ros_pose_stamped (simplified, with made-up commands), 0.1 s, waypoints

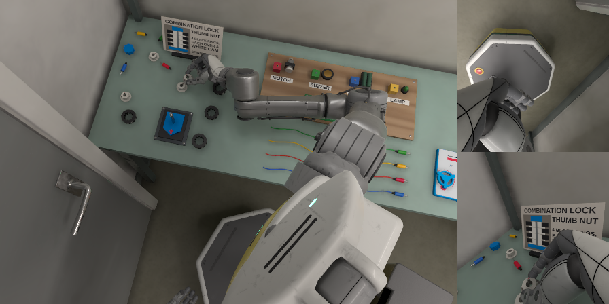R 554 -385 861, 58 46 -67, 60 -80 -3, 8, tips 16 34 134, 16 68 136, 7 48 68, -11 47 60. L 216 181 728, -13 -99 2, 16 0 99, 104, tips 9 10 133, 25 -112 135, 6 -113 135, -11 -113 131. Base. Camera 162 35 1920, 14 -25 -96, -85 -52 1
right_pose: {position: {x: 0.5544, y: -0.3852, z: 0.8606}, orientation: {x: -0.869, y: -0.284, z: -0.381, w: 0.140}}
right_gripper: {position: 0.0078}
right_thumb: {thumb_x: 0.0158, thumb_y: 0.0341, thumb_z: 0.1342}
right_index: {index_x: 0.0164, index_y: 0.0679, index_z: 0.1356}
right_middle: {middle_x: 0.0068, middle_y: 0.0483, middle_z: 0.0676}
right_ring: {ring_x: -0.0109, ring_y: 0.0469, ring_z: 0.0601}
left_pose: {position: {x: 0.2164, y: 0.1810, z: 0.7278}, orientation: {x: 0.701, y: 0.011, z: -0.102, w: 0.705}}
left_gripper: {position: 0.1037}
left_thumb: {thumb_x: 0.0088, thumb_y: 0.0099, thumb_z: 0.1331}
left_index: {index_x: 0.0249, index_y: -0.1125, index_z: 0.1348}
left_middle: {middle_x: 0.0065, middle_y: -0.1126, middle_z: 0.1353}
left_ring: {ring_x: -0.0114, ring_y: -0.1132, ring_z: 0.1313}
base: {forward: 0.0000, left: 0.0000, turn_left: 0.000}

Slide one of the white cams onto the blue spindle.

right_pose: {position: {x: 0.5521, y: -0.3727, z: 0.8674}, orientation: {x: -0.828, y: -0.383, z: -0.364, w: 0.187}}
right_gripper: {position: 0.0000}
right_thumb: {thumb_x: 0.0167, thumb_y: 0.0495, thumb_z: 0.1302}
right_index: {index_x: 0.0188, index_y: 0.0537, index_z: 0.1314}
right_ring: {ring_x: -0.0109, ring_y: 0.0470, ring_z: 0.0601}
left_pose: {position: {x: 0.2165, y: 0.1809, z: 0.7278}, orientation: {x: 0.702, y: 0.008, z: -0.101, w: 0.705}}
left_middle: {middle_x: 0.0065, middle_y: -0.1125, middle_z: 0.1353}
base: {forward: -0.0006, left: -0.0001, turn_left: 0.000}
